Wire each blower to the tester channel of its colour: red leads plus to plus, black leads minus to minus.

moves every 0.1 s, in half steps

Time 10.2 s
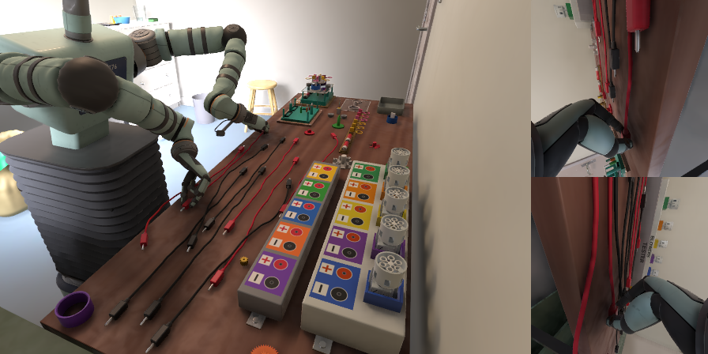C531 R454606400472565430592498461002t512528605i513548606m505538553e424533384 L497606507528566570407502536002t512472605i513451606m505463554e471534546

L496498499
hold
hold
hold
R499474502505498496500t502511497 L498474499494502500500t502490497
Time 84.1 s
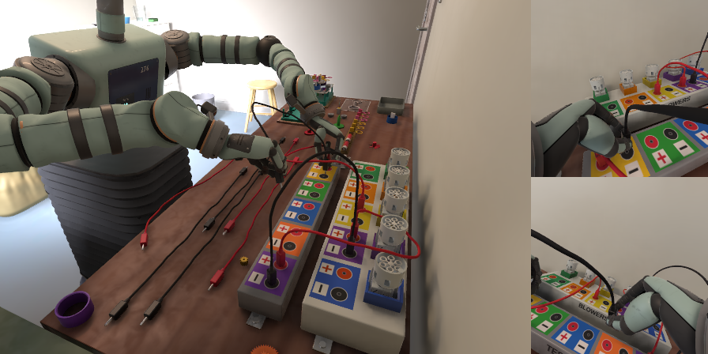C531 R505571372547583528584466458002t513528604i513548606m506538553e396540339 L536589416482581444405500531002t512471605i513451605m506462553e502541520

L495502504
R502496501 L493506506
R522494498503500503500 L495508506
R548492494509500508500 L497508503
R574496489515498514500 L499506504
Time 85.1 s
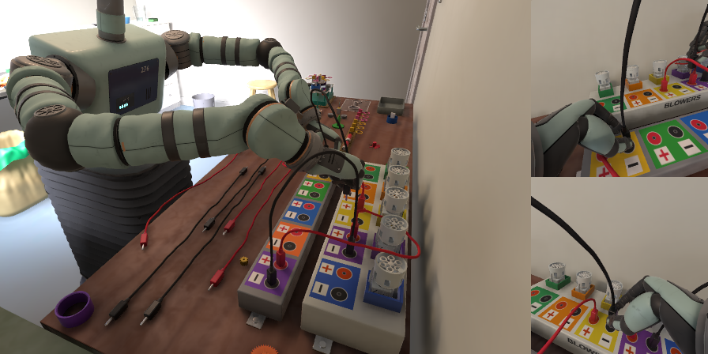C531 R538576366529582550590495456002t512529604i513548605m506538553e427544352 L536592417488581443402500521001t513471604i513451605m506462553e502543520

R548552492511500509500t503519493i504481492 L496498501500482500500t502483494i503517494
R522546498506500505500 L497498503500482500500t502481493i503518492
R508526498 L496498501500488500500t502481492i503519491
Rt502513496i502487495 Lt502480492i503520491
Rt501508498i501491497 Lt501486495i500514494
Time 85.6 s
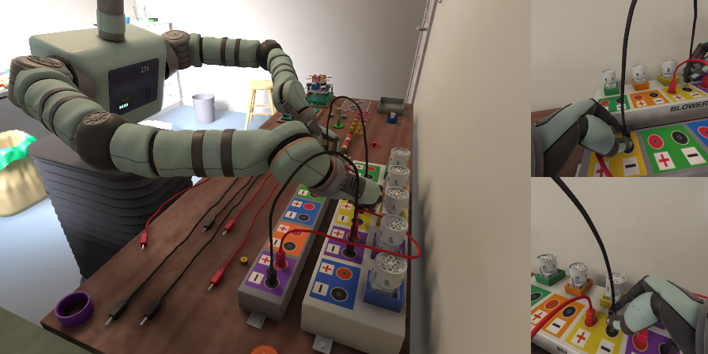C531 R543584365525581553590500456002t512529604i513548606m506538553e437549362 L536592417494581442401500511001t513470604i513451605m506462553e502544518

Lt502484494i503516494
Lt502482493i503518493
Rt502509497 Lt502480492i504519491
R495496504 Lt502483494i501517493
Lt501485495i498515494
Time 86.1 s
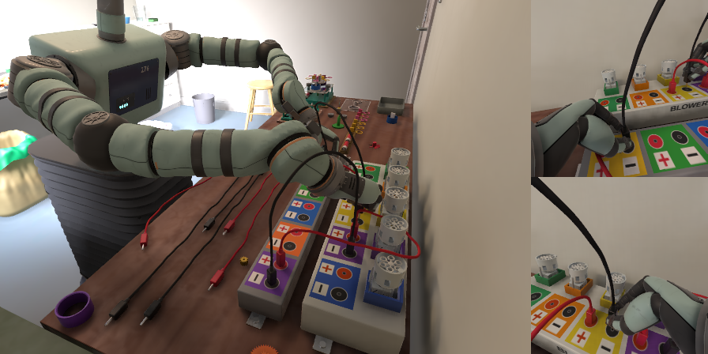C531 R543584365526581553590500456002t513528604i513548606m506538553e437549362 L536592417494581442401500511001t512470604i514451605m506462553e502544518

Lt502483494i502517493
R495496504 Lt503481493i504519492
Lt503480492i504520491
hold
hold
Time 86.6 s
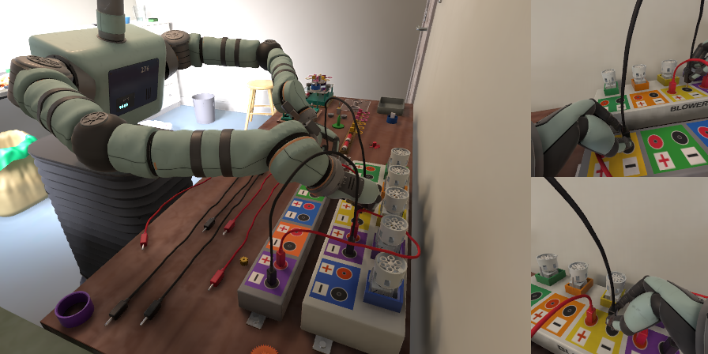C531 R543584365526581553590500456002t513528604i513548606m506538553e436549361 L536592417494581442401500511001t512470604i513451605m506462553e502544518

hold
hold
R496500501
R496506501
R496508501
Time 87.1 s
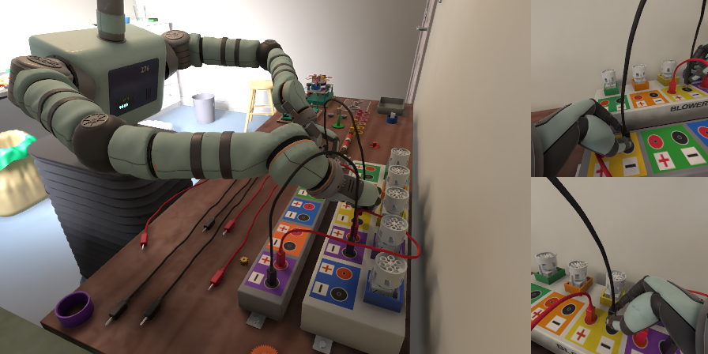C531 R543585365526581553590500456002t513528604i513548606m506538553e436550361 L536592417494581442401500511001t512470604i513451605m506462553e502544518

R496506501
R496504499
R496502499
R496500499
hold
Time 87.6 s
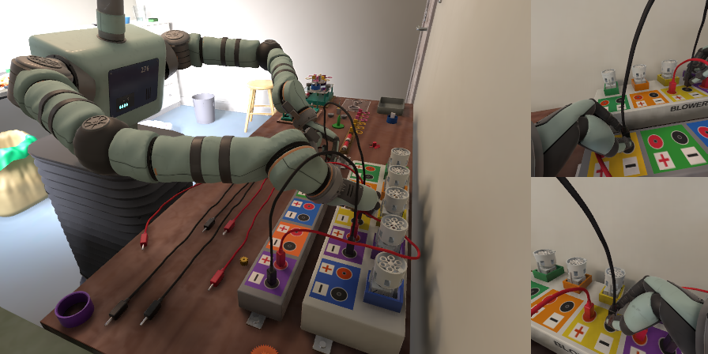C531 R542587364526581553590500456002t514528604i513548606m506538553e436551362 L536592417494581442401500511001t512470604i513451605m506462553e502544518

Rt500510497i502489496
R497498503t500512496i502487495
Rt501516494i503483493 Lt503476490i504524489
R497500503t502525489i505474487m500500501 L497500503t505467482i507533480
R496502501t504533483i507468480 L497504503t505465481i507534479
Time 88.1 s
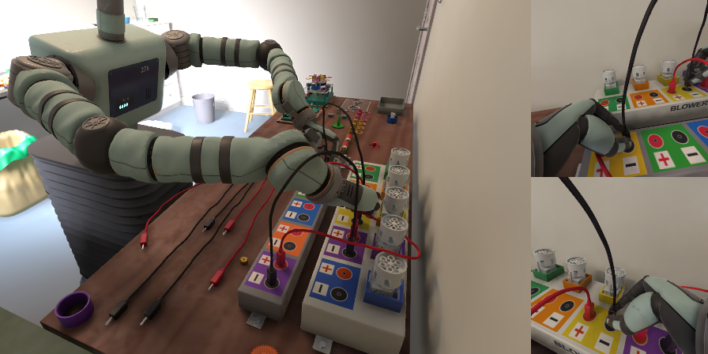C531 R542587364526581553590500456001t513529604i513547605m506538553e436551362 L535593418494581442401500511000t512470604i514452606m506462553e502544518

R496506501t504534481i507466478 L498508501t506465480i507534478
R495510504i507467478m500500499 L498510501t506465480
R495514504t504534481i507466478 L498514501
R496516501 L498518501
R498520501 L498520501
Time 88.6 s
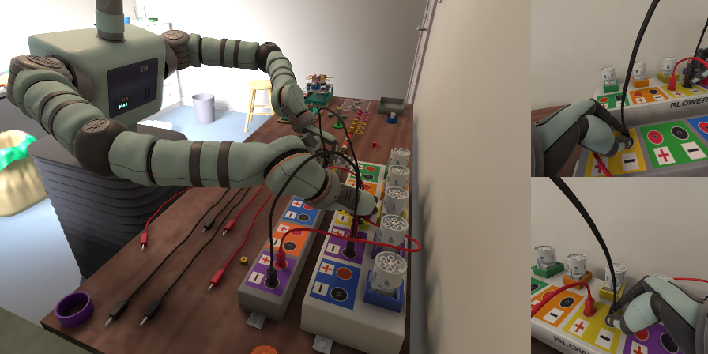C531 R542590364526581553590500456000t513530604i514548605m506538553e436553362 L535595417494581441401501511000t511469604i514452606m506462553e502546518

R499518502 L498520501
R497516503
hold
L500514500
hold
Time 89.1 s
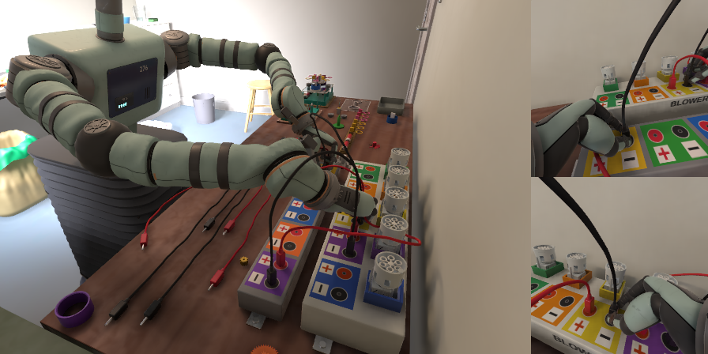C531 R542590364527580553590499456000t513530604i514548606m506538553e437553362 L535596418494581441401501511000t512469604i514451606m506462553e502547518

hold
hold
R499506502 L498504501
R497500503t503526487i505472484m500500502 L498498501t504473487i505528485m500500502
R497498503t500509497i501490495m500500504 L498496501t502491496i502510495m500502504
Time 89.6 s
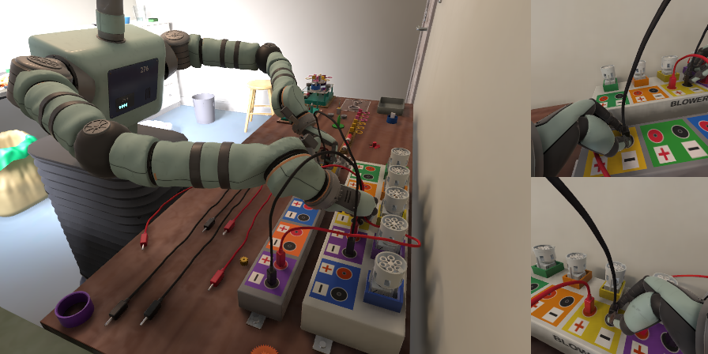C531 R542590364526581553590500456000t513530604i514548606m506538553e436553362 L535595418494581442401500511000t512469604i514451606m506463554e502547518

R494492500t500495500i499505499m499499508 L499492504t500506500i499495499m500501508
R486472489t500492501i499508500m499499505 L499472519t501509501i499493500m500500505e502476514
R478448475t500492501i499508500m499500504e487472483 L496446535t500509501i498492500m500500503
R464426469m500500504e476460474 L490424549i499495500m500500502
R454412470t500498500i500502500m500500504 L484410557502500499500t500502500i500499500m500500502
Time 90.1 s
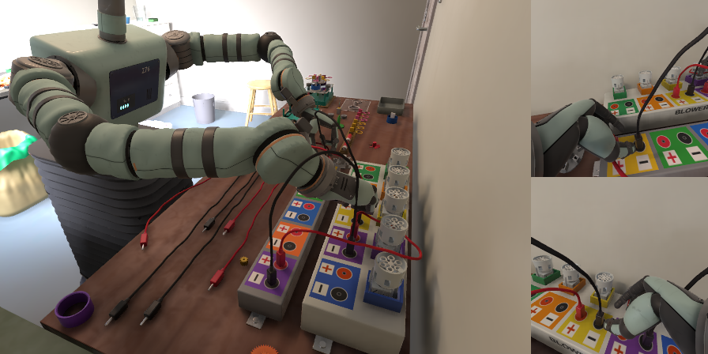C531 R537578358526581553590500456013t513522605i513557605m505537562e431547356 L535583425494581442401500511013t513479605i513443605m506464561e502539525

R447408476492500502500 L476408559508504498500t500499500m500500503
R444410481487498506500t500501500i500499500m500500501 L473410556514508498500m500500501
R437418492484496509500 L472412554518512497500
R430424502482496510500m500500499 L471416557520514496500
R418438518480496510500 L472424569522514496500
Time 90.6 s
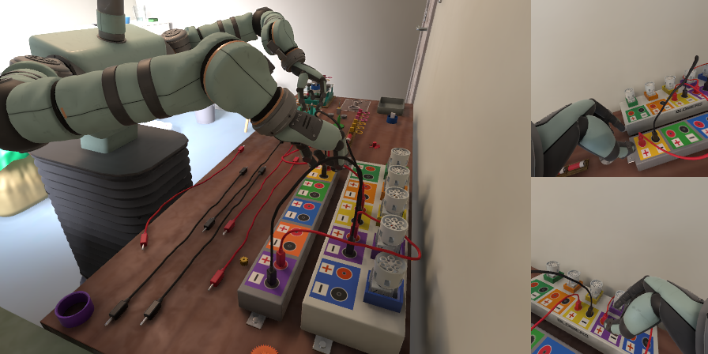C531 R520556355520589541591499458012t513522605i513556605m505537563e418533347 L527560441493589454402502520011t513477605i513444605m506464562e498522540

R409452531480496510500 L476434582524514495500
R408466540482496510500 L486448594522514496500
R407476546482496510500 L494460600522512496500
R407484551481494512500 L501474602522512496500
R408492550481494512500 L505484601522514496500
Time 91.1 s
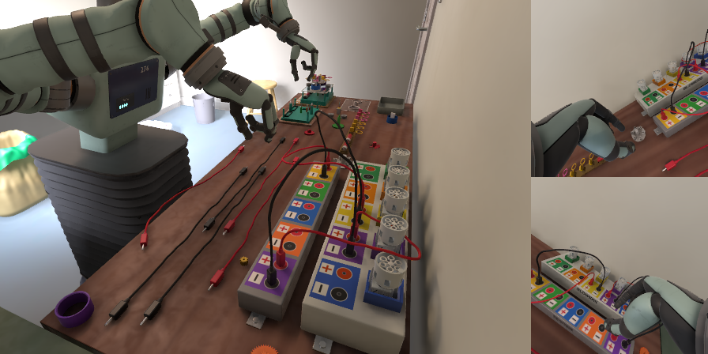C531 R494549366512596524592499461011t513522605i513556605m505537562e399523342 L525550468493596473405502532011t513477605i513444605m506464562e488514558

R418496547484496511500 L507490594522512496500
R431498541486496508500 L507494581518510497500
R460498527 L504498547510506499500
R486498510
R498500501
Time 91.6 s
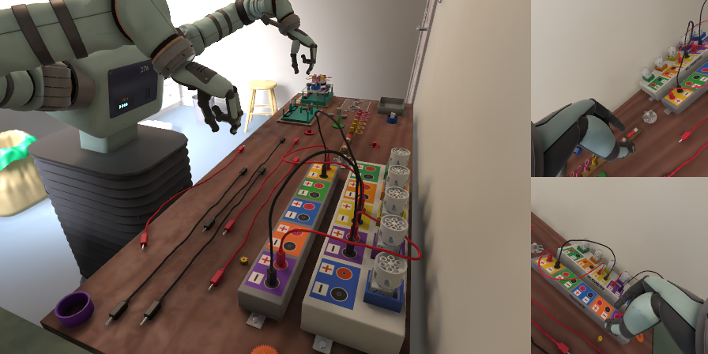C531 R482549373507598516593499463011t513522605i513556605m505537562e391519341 L526549482494598484407500538011t513477605i513444605m506464562e481515568

R499500498501500502500 L500498500
R498498501
hold
hold
B496493500
